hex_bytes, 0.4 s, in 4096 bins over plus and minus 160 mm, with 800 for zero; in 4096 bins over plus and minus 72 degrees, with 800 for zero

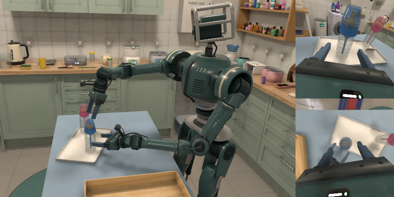R -260 557 1236, -30 94 -17, -46 1 89, 76. L -221 692 1213, -92 17 35, 35 0 94, 84. Base. Camera 774, 1 35 94, 100 -4 0

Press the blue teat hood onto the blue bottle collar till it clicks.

6E283953A8008008004FA8B17D953C80D7FD7FD3BC800800800
